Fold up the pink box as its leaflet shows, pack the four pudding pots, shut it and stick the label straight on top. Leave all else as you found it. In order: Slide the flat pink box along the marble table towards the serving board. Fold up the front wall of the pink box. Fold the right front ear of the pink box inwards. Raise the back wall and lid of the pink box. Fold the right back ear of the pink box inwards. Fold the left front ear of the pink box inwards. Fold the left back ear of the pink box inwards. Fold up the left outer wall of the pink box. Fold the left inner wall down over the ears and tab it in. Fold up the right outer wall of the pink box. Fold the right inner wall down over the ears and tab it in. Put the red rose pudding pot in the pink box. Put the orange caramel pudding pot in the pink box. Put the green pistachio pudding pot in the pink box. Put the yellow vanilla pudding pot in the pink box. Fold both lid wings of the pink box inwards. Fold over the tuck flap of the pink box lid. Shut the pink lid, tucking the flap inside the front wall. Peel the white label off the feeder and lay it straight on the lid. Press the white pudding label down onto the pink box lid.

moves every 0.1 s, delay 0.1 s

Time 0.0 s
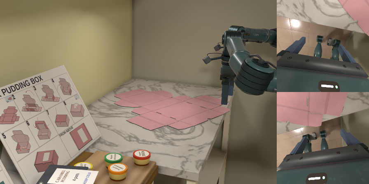C516 R609599644500600500539500592110e671554684 L583594558499600500539501592110e581553485

hold
R500497500 L500497500
R500491500e500491500 L500491500e500491500
R500482500e500482500 L500482500e500482500
R500476500e500477500 L500476500e500477500
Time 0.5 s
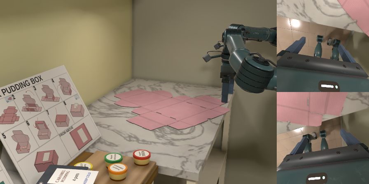C516 R609595644500600500539500592110e671550684 L583590558499600500539501592110e581549485

R500474500e500477500 L500474500e500476501
R500475500e500477500 L500475500e500477500
R500477500e500477500 L500477500e500478500
R500481500e500479500 L500481500e500479499
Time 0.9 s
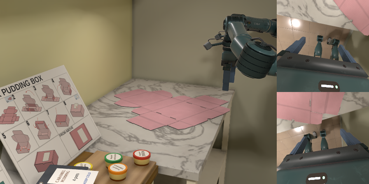C516 R609584644500600500539500592110e671540684 L583579558499600500539501592110e581539485

R500489500e500484501 L500489500e500484499
R500497500
hold
hold
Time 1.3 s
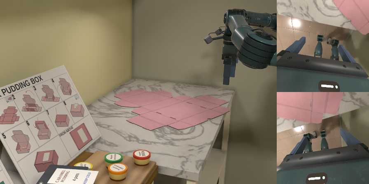C516 R609581644500600500539500592110e671536684 L583576558499600500539501592110e581535485

hold
L500499500
B503502501
B513508505
B527516509
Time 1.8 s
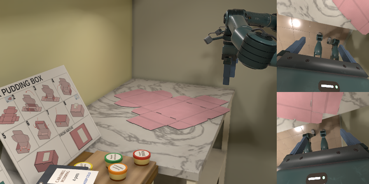C516 R608581643500600500539500592110e668536684 L582576558499600500539501592110e579535484

B537523513
B538524513
B531520511
R502499500 B517511506
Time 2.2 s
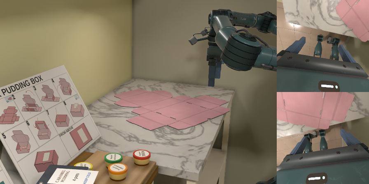C516 R587581637501600500535500593110e646536680 L564576551500600500535500594110e564535477

hold
hold
hold
hold
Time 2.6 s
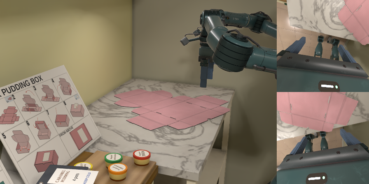C516 R584581636500600500535500594110e644536680 L562576550499600500535501594110e563535477

hold
hold
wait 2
L502501502501499498500
L507502506502498495500
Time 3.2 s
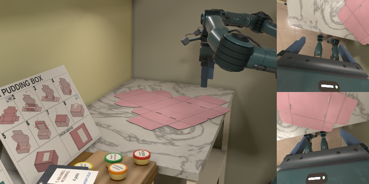C516 R584581636500600500535500594110e644536680 L562576550500600500534500594110e563536477

L511503510504496493500e499502502
L515504513505494490500e499501503
L519503516506493486500e499501502
L522502520507491483500e498504505
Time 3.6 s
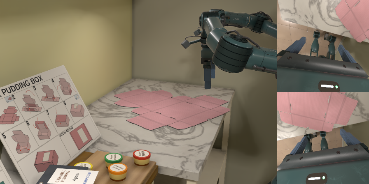C516 R584581636500600500535500594110e644535680 L567577555512599507527490596110e563536478

L525500524507488480500e498504504
L528497527507486477500e498504505
L529492531507483474500e498504504
L527487534507480470500e497508506
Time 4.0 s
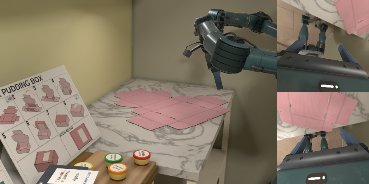C516 R584581636500600500535500594110e644536680 L578577566539589522504475597110e562538480

L523481537505477467500e497508506
L518477540503475464500e497508507
L510473543502472461500e497508508
L499470545500470459500e497509507
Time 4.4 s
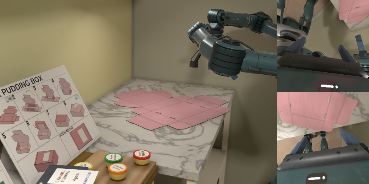C516 R584581636500600500535500594110e644536680 L587568583565560547457478588110e560541483

L487469547497468457500e497510508
L474471548495467454500e497509510
L461476548493466452500e497510511
L449484547492465452500e497509513
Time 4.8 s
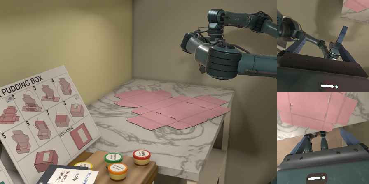C516 R584581636500600500535500594110e644536680 L579556603560519577421523556110e559545488

L439495544491464452500e497508515
L432507539489464452500e498506514
L430521531487464451500e498506517
L431535522486464452500e499506516
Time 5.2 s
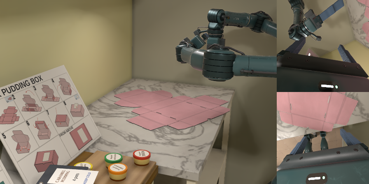C516 R584581636500600500535500594110e644536680 L552555620519502598442581510110e558547495

L436546514485464454500
L445554506483466458500
L457555499482468463500e500500520
L468552494482470469500e501499520
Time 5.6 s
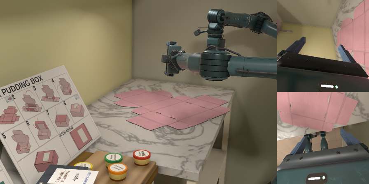C516 R584581636500600500535500594110e644536679 L526575624475525594509597476110e557548503

L480550490481473474500e501499523
L487543488480476479500
L495537485480479482500
L501534481480481484500
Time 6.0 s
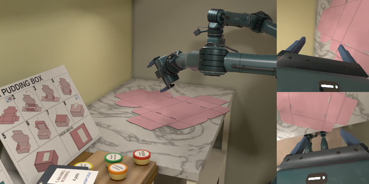C516 R584581636500600500535500594110e644535680 L518596620459560569555576465110e558547512

L504529479481483486500e504492520
L507524479482486488500e505489519
L509519479483488489500
L510515479484489491500
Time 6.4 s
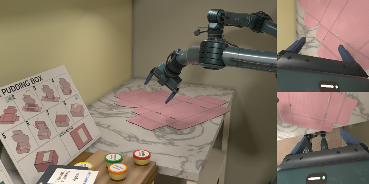C516 R584581636500600500535500594110e644536680 L521608611462583540577553464110e560543520

L510511481486491492500
L509509484488493493500e504495511
L508507487490494495500e504494510
L506504490492496497500e503496507
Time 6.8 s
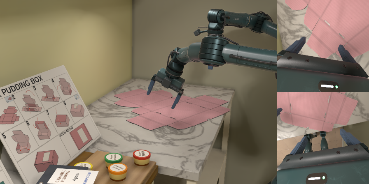C516 R584581636500600500535500594110e644536680 L525612604469593518587536466110e561542524

L505502493495497498500e502497504
L502501496
L501500499499500499500
L500500500
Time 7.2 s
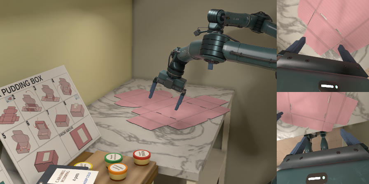C516 R584581636500600500535500594110e644536680 L527613601471595511589531467110e562541526

hold
hold
hold
R500501498499501500500
R500501495497502500500
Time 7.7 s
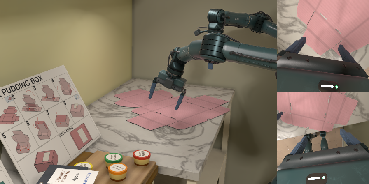C516 R584581636500600500535500594110e644536680 L527613601471595511589531467110e562541526

R501502490494504499500
R501503486491507498500
R500503481488510498500
R501501477485512497500
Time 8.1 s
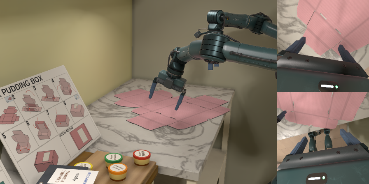C516 R584582630502599487545511589110e644538680 L527613601471595511589531467110e562541526

R501500472482514495500e500506501
R500498469480517493500e500506501
R500494466478519491500e501509502
R499489464475522489500e502509502
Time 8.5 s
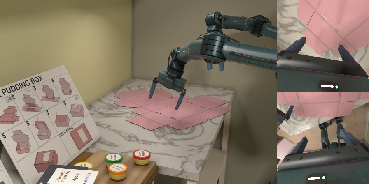C516 R585581617505591458567528569110e644541680 L527613601471595511589531467110e562541526

R497484464473525486500e502511502
R494479465471526482500e502512502
R491472467469527478500e502513502
R486466472467529473500
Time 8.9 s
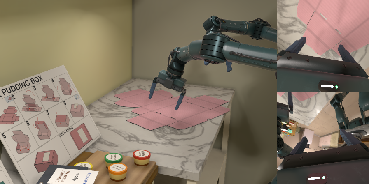C516 R582572602503564423593525525110e645546681 L527613601471595511589531467110e562541526

R482462479466529468500
R476460487464529464500
R470459497462528460500
R465460509459526456500
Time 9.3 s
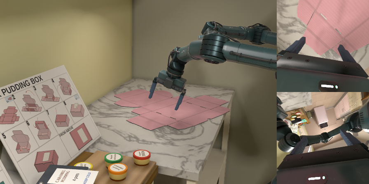C516 R572555595487520403594472481110e646552682 L527613601471595511589531467110e562541526

R461464520458524454500
R456470530455522451500
R454479539453519449500
R454489546451516448500
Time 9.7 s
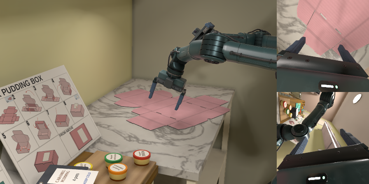C516 R554542607454481414542409498110e649558683 L527613601471595511589531467110e562541526

R456499551448514449500
R459510552446512450500
R462520550444510451500
R466528546443508452500
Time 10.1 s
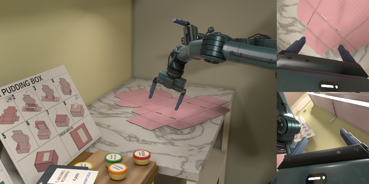C516 R535546629420475446478428566110e650564683 L527613601471595511589531467110e562541526

R471536540442508454500
R477544532442508454500
R483551524443508455500e496508497
R490554516446509455500
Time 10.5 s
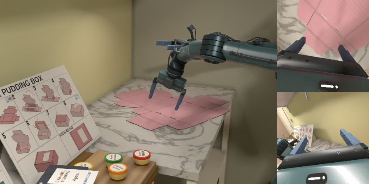C516 R525565643405503468470524592110e649567682 L527613601471595511589531467110e562541526

R498556507450509455500
R506555499457508457500
R512550494465508460500
R517545490472506463500
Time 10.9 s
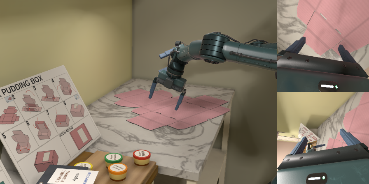C516 R527588643416542466517580557110e646569680 L527613601471595511589531467110e562541526

R521539490477505466500
R523533490482503469500e493504496
R523527491487501472500e493506495
R524523492491500475500
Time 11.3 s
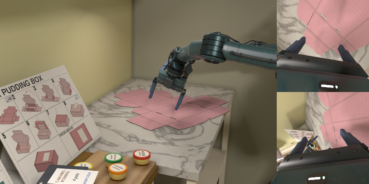C516 R536602639440566455558574533110e643571678 L527613601471595511589531467110e562541526

R523520494493500478500
R522515496495499480500
R520512497497498482500
R518510498498498485500e495502497
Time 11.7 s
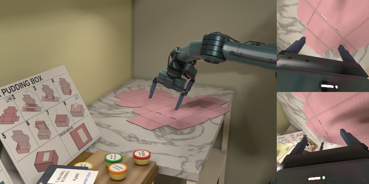C516 R546609638463578449578556529110e640570677 L527613601471595511589531467110e562541526

R516508498498498488500
R514506499498498490500
R511504499499499492500
R508503499499499494500
